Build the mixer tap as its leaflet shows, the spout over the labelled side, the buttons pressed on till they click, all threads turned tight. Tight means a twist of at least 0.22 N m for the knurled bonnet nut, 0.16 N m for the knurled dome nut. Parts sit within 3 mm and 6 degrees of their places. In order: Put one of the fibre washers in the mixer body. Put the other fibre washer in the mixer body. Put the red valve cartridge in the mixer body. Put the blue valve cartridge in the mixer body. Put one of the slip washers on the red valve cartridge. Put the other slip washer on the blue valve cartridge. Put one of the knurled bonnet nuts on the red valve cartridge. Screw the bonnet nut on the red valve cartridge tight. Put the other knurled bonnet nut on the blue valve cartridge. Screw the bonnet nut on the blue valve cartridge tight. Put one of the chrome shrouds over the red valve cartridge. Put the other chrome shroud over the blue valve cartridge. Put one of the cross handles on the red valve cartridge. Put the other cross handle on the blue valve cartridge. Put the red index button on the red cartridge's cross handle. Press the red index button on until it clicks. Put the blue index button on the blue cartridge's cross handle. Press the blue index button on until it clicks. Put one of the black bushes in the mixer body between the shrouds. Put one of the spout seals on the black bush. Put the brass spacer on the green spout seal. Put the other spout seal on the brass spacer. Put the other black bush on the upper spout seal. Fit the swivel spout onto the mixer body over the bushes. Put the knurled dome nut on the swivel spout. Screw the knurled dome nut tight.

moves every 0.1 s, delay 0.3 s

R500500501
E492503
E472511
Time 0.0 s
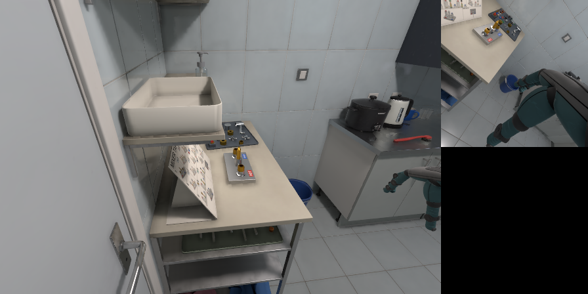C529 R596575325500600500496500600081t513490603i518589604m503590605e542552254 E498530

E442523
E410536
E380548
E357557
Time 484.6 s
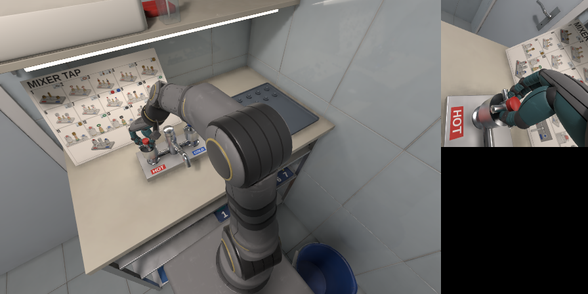C549 R438619358500600500403500525024t513520605i520556606m506558605e506546293 E466550

Rt500494500i500508500m500506500
Rt500490500i500513500m499511500
Rt500486500i500516500m499515500
Rt500488500m500511500
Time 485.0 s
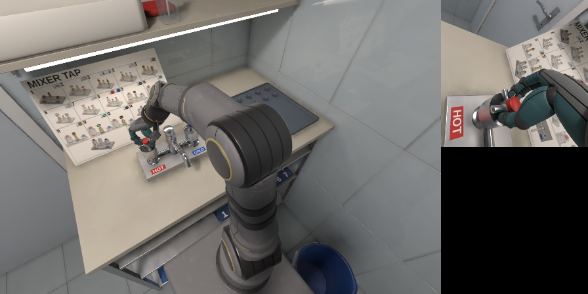C549 R438619358500600500403500525030t513518605i520559606m506562605e506546293 E466550

Rm500506500
hold
hold
hold
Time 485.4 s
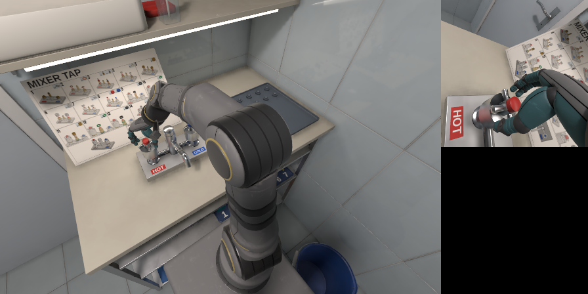C549 R438619358500600500403500525058t513504605i520575606m505575605e506546293 E466550

R501499500
R501494500500501500500
R503487500500502500500
R507476499500506500500
R513467497500510500500
R523461494500515500500
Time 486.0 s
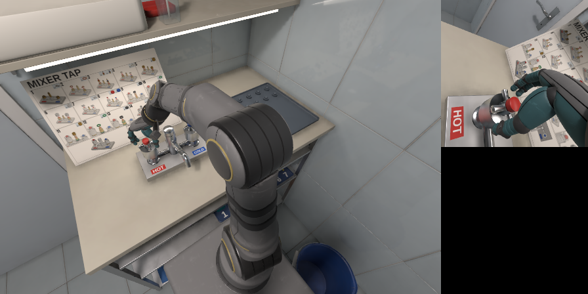C549 R438617358500600500403500526060t513503605i520575606m505575605e506546292 E466550

R533459492500519500500
R540462490500522500500
R544466489500524500500
R546470488500525500500
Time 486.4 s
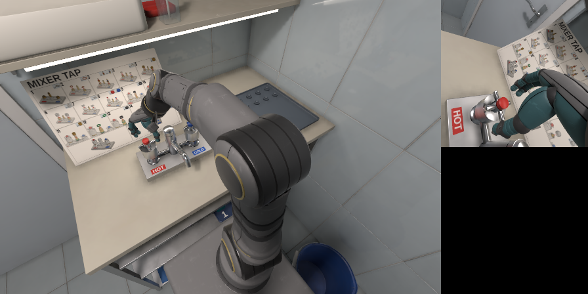C549 R445606356500600500408500539060t513503605i520575606m505575605e511545283 E466550

R547473488499525499500
R547476488499525499500e504511455
R546479488499524499500
R543483489500523500500
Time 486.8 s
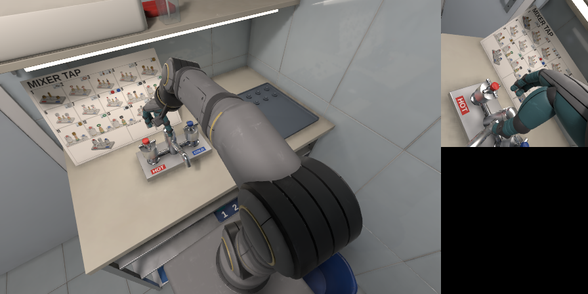C549 R459595352499600501422499563060t513503605i520575606m505575605e516546267 E466550

R538485490500521499500
R531489493500519500500
R525492495500516499500
R517495497499512500500
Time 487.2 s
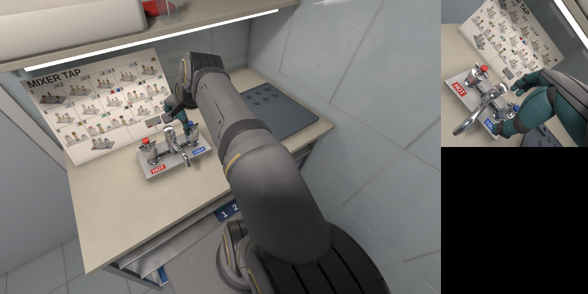C549 R474588348499600501442499581060t513503605i520575606m505575605e516550254 E466550

R510496498499508499500
hold
R502499501
hold
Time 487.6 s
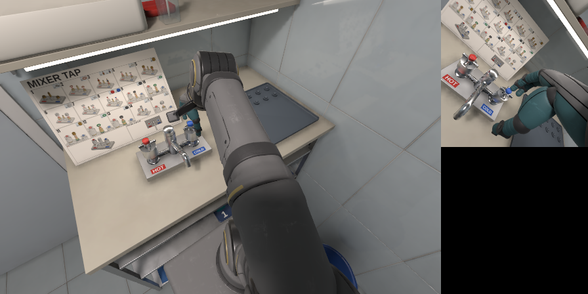C549 R481586346500600500455500590060t513503605i520575606m505575605e514552249 E466550

hold
hold
hold
hold
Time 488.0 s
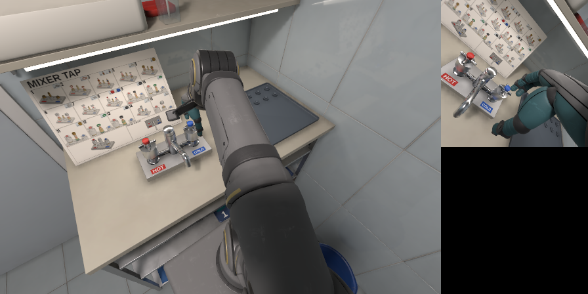C549 R481586346500600500457500590060t513503605i520575606m505575605e514552249 E466550

hold
hold
hold
hold
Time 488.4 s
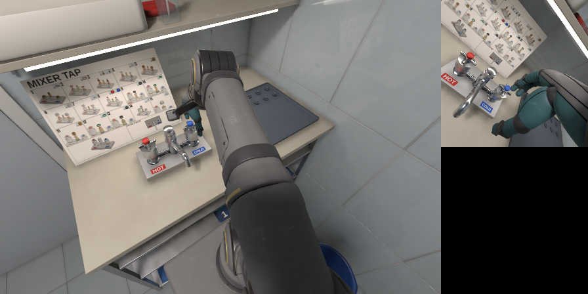C549 R481586346500600500457500590060t513503605i520575606m505575605e514552249 E466550

hold
hold
hold
hold
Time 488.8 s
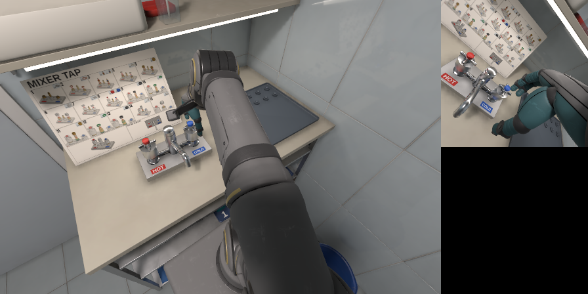C549 R481586346500600500457500590060t513503605i520575606m505575605e514552249 E466550

done
